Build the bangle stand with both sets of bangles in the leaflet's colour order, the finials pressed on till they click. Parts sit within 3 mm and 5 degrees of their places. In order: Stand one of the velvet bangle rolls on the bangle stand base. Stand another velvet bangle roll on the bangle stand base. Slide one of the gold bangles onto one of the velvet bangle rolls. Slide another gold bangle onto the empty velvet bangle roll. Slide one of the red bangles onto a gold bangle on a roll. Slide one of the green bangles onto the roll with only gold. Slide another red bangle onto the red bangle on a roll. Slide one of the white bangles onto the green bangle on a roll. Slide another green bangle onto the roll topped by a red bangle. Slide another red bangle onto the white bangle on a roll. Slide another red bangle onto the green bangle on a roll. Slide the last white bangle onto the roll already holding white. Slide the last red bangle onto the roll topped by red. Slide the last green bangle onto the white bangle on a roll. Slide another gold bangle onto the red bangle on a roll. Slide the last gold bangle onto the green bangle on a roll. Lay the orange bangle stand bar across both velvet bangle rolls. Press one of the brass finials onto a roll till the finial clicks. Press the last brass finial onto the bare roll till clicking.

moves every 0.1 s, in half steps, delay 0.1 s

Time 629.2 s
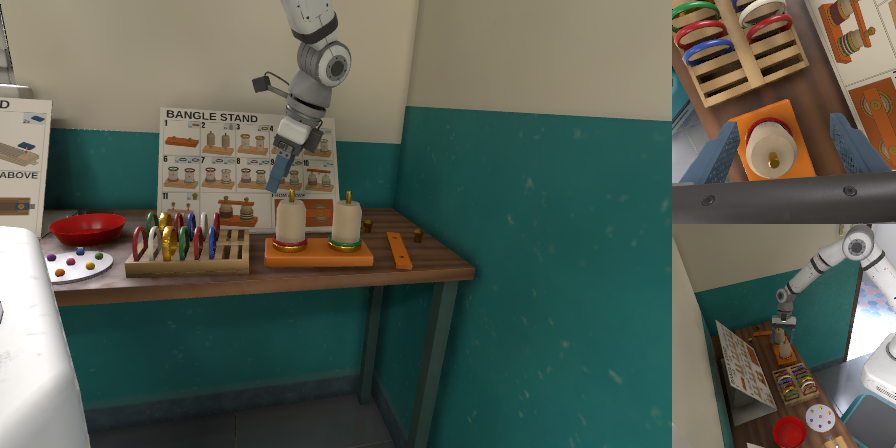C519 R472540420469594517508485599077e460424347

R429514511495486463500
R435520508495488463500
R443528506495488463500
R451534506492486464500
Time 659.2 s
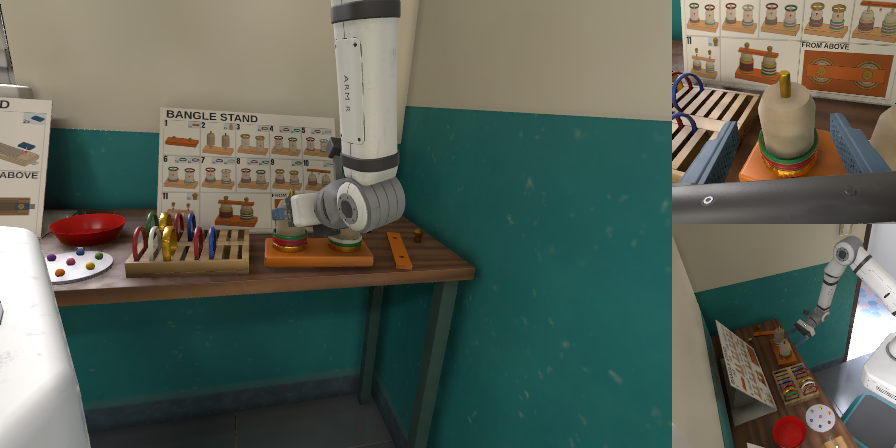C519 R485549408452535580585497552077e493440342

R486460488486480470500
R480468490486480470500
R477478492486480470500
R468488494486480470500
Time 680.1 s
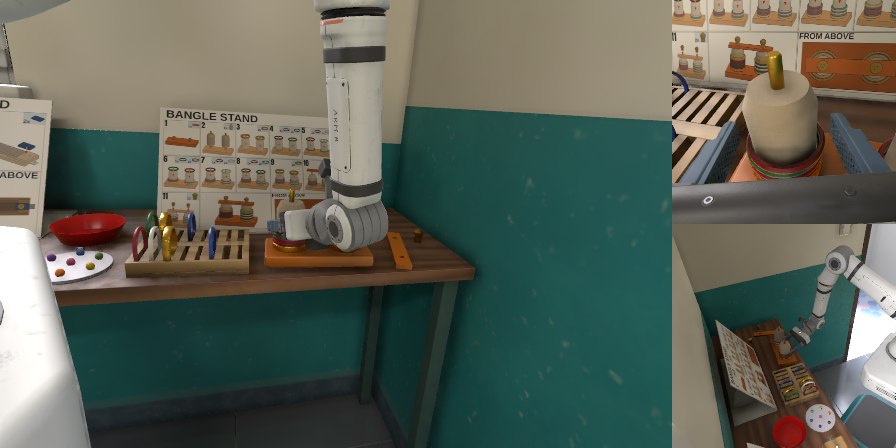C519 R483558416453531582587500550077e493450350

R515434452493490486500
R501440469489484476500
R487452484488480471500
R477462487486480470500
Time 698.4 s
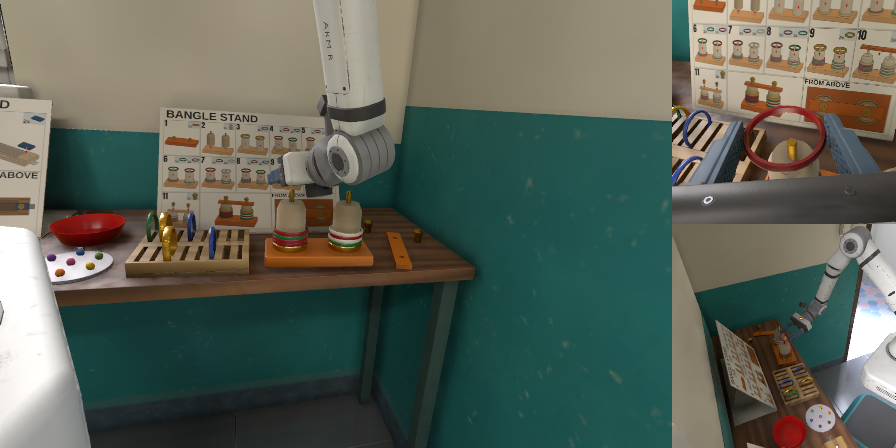C519 R481537415453532582586498550067e484431340

R502500501
hold
hold
R497518505499500502500
R495538511
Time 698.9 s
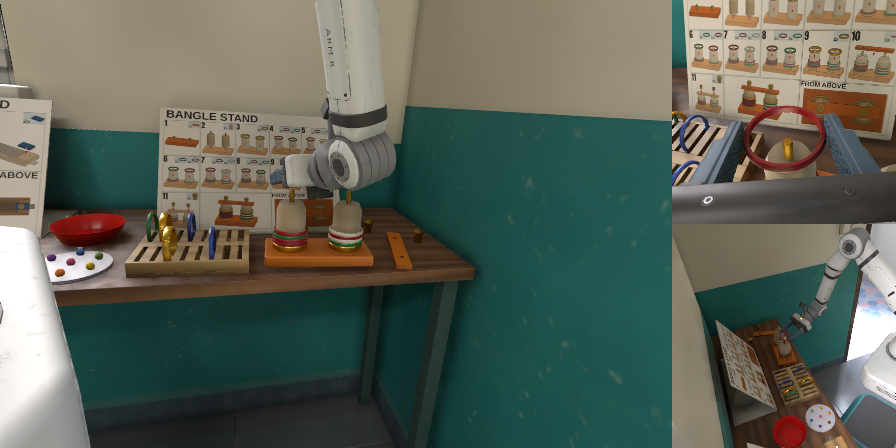C519 R482537416453531583587499549067e485433341

R497552512
R497554508
R498558503
R499560502
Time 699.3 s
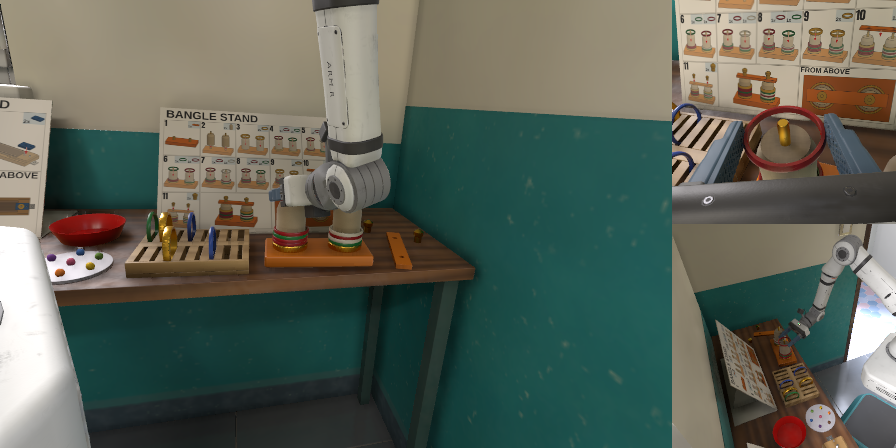C519 R481547418453531582587500550067e488441347

R500552500
R499538497
R499520497
R500506500
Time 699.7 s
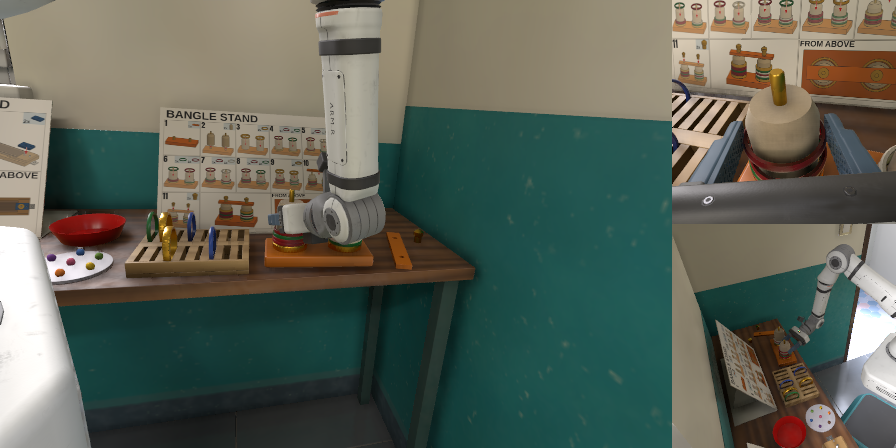C519 R481558418453531583587500550067e492450351

hold
R500500500
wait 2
R500500500500500500510
hold
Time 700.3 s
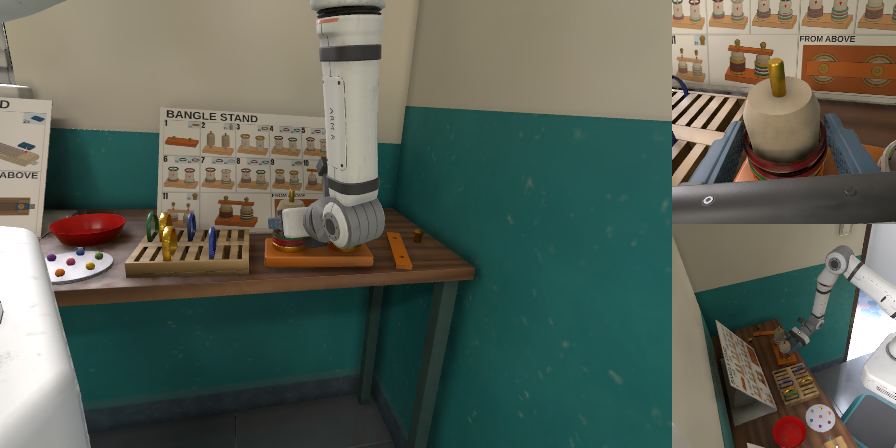C519 R481559418453531583587500549067e492451351

hold
hold
R504492491
R514478475
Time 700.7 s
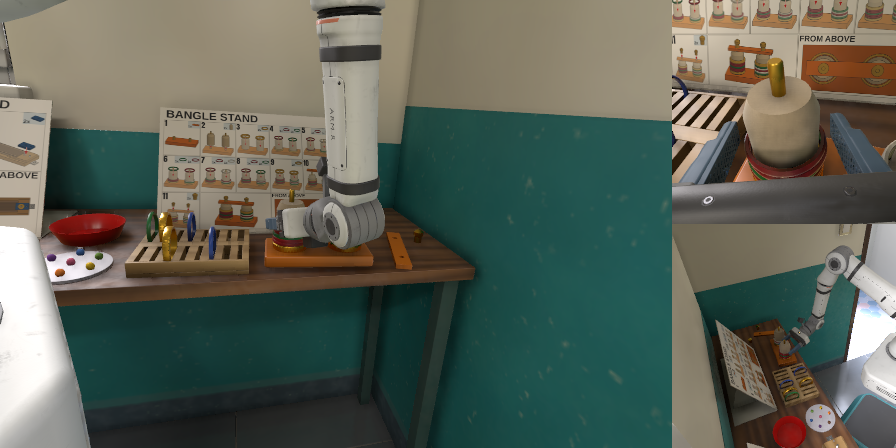C519 R481559418453531583587500549077e492451351

R521460461499496497500
R521446449497492491500
R512440456492488483500
R496444473489484476500
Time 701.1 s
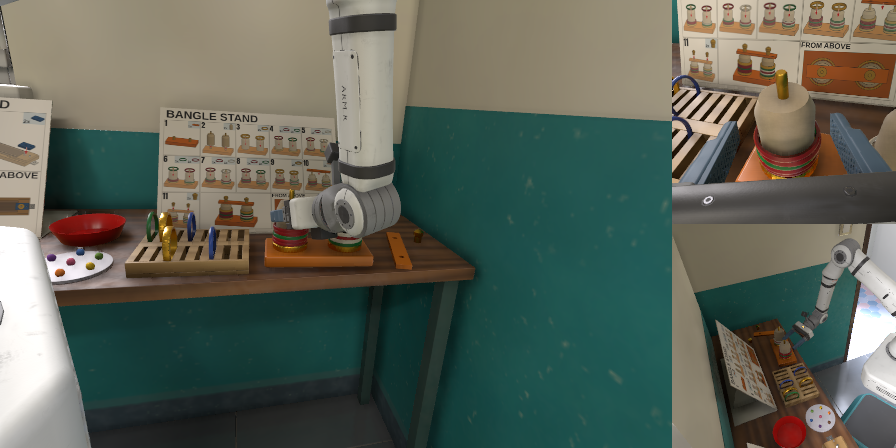C519 R485551410452534581586498552077e493443344

R481456490487482472500
R473464497486480470500
R467472500486480470500
R457480500487480472500
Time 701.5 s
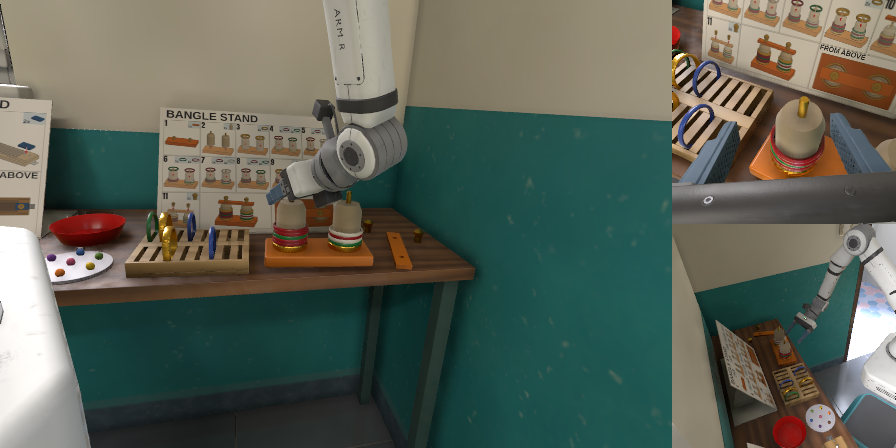C519 R482541407451550571577487563077e483428337

R447492504487480472500
R442500508488482471500
R436506511486482470500
R430510512485480471500
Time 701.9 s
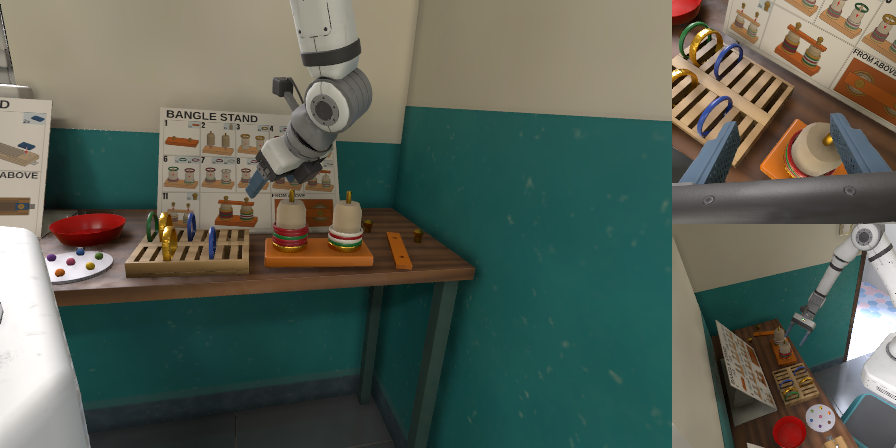C519 R471539408454566559563478574077e470419336

R429512513487480472500
R430514512488482471500
R430514512488482471500
R429514511485480471500
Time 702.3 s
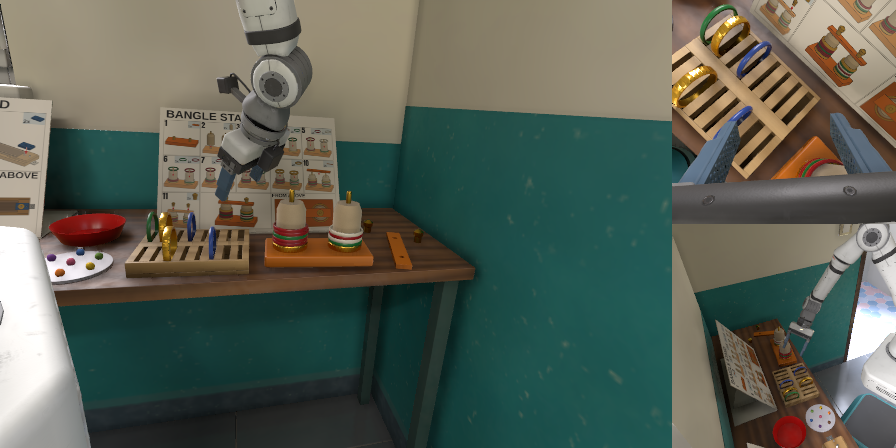C519 R456542410463581546546474585077e457416338

R430514512485480471500
R431512514488482471500
R432512513488482471500
R435512512487480472500
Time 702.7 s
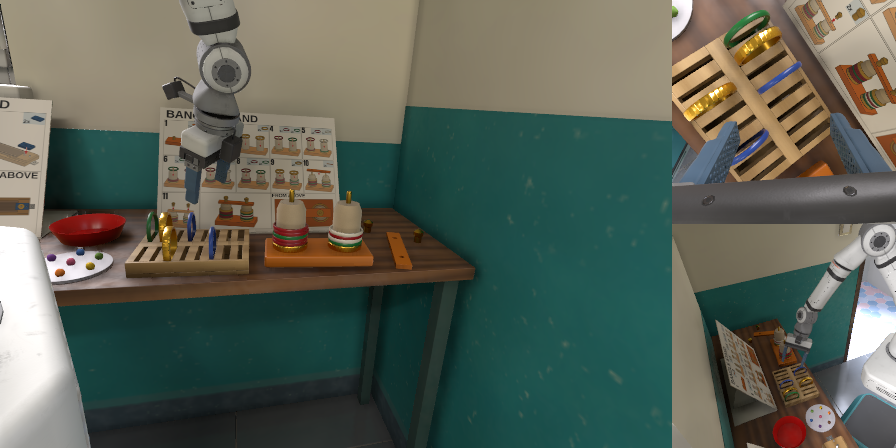C519 R441545413476592532528474593077e444415341

R440512511485480471500
R444514509486482470500
R450516508488482471500
R457518508488482471500
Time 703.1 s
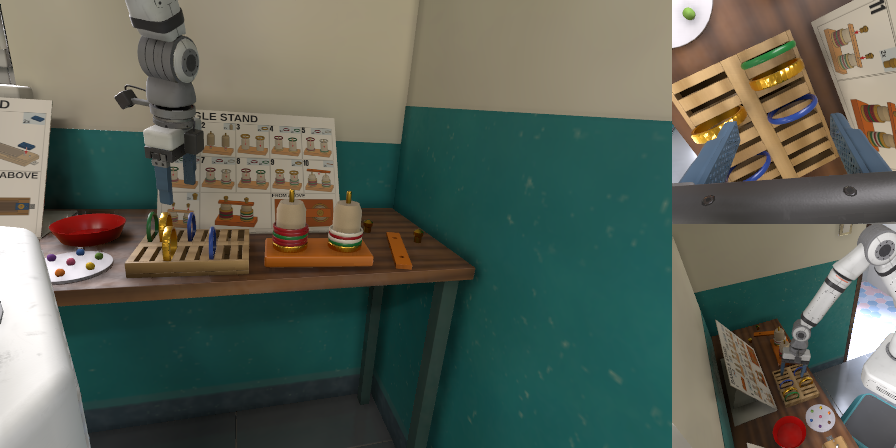C519 R427548415493598521509480598077e432417345

R465520506486482470500
R468520505486480470500
R471520505487482472500
R473518504489482473500
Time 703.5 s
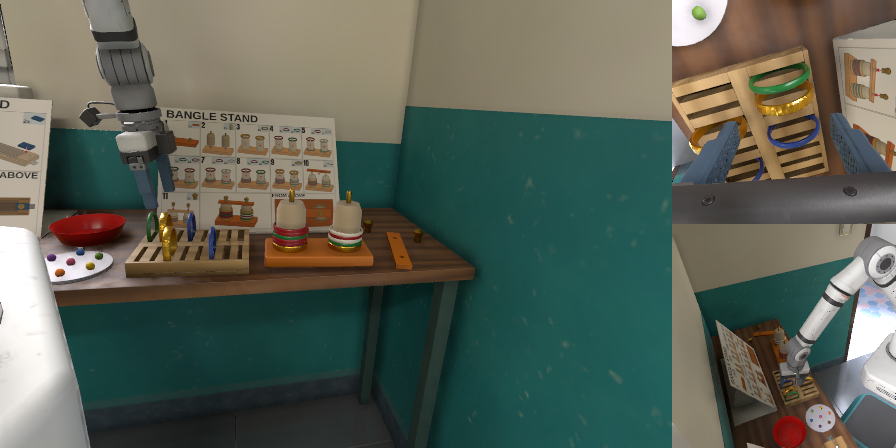C519 R419552417513598512491489599077e421422351

R479514503491484477500
R484510502494490484500
R493506500495494490500
R497502501
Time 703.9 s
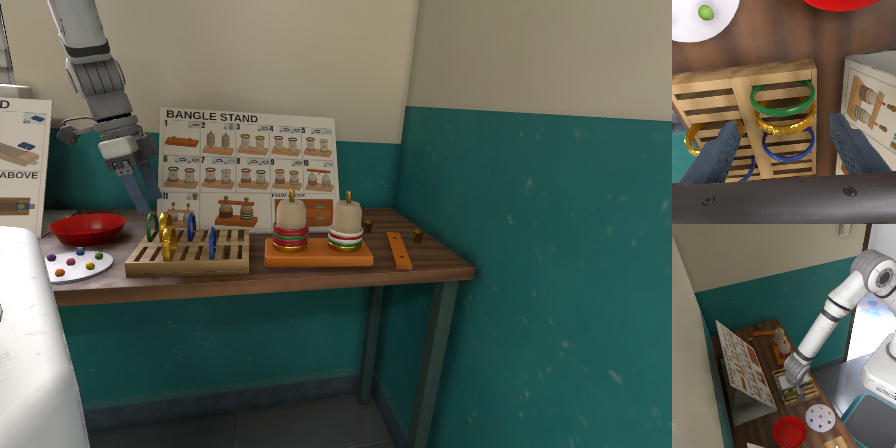C519 R414555417528596507480499598077e413428355

hold
hold
hold
R500518500
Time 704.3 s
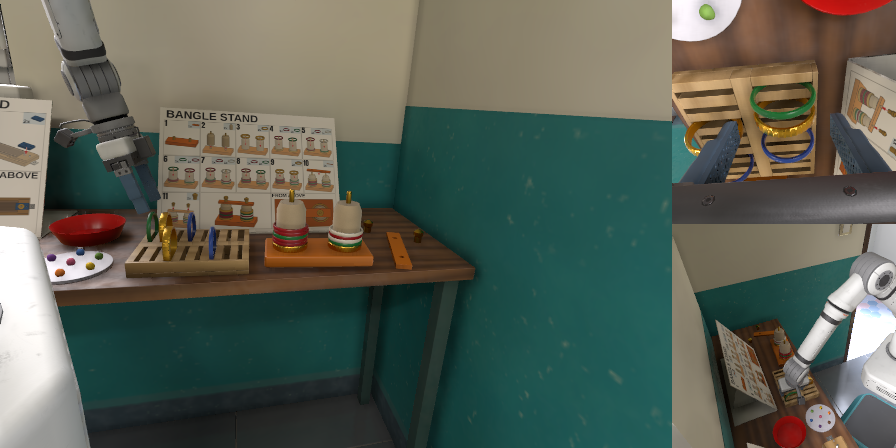C519 R414555417530595506478500598077e412429356

R501534498
R501546498
R500548500
R500542500
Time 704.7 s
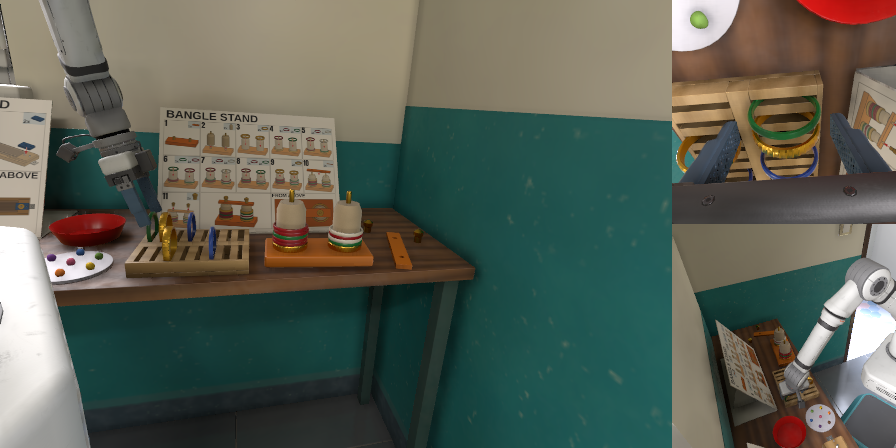C519 R414563417530595506479500598077e412432359

R500532500
R500518500
R500510500
hold
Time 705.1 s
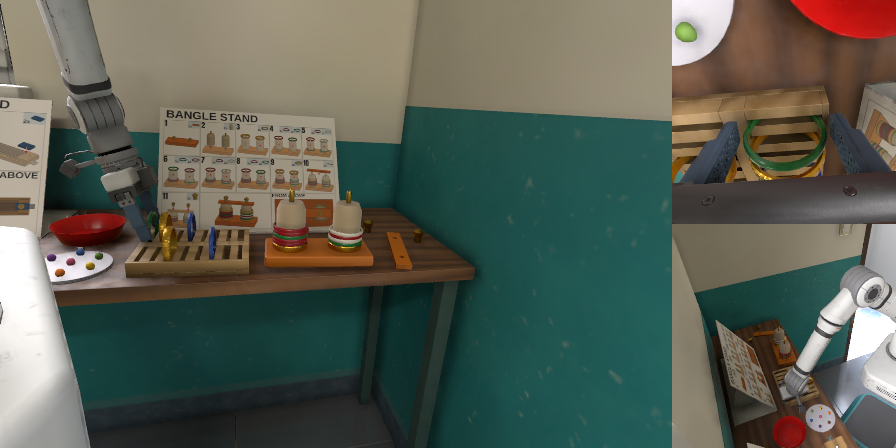C519 R414569417530595506479500598077e411437362

hold
R500500500500500500486
hold
hold
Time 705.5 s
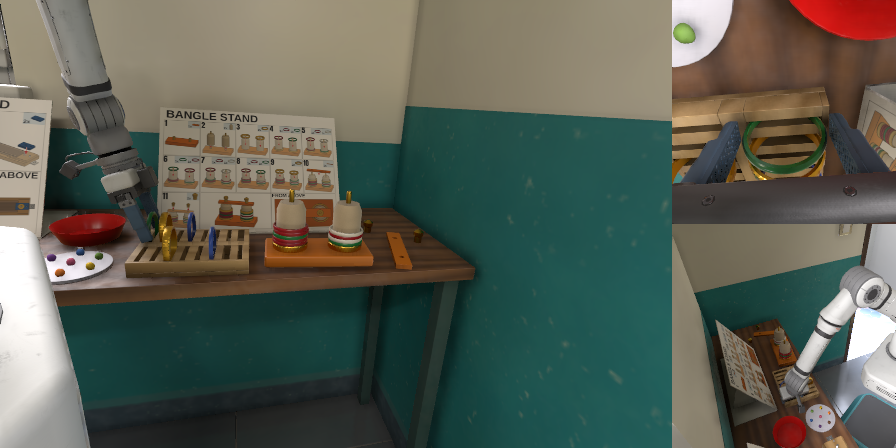C519 R414569417530595506479500598071e411437363

hold
R500494500
R500476500
R500452500
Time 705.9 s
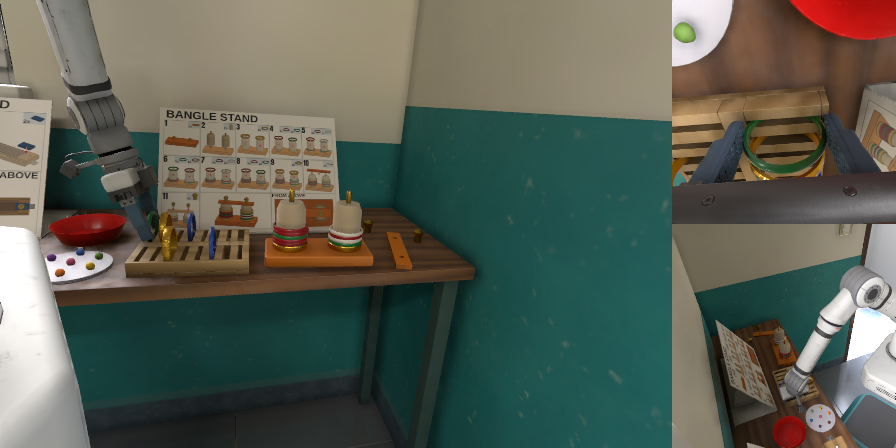C519 R414569417530595506479500598067e411437363

R501424498
R504408498501502503500
R516410498501506513500
R530420498503508521500
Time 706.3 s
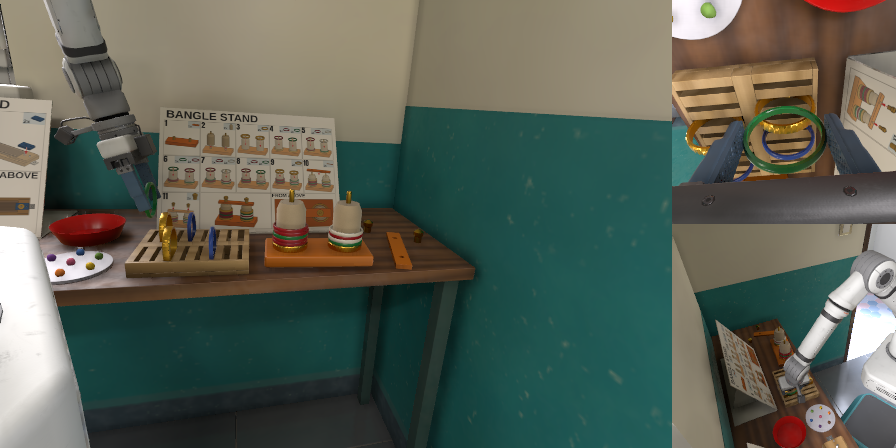C519 R414552417528596507479499598067e413428355

R544436498505510529500
R550450497504512534500
R558462500506514535500
R565470499506514535500
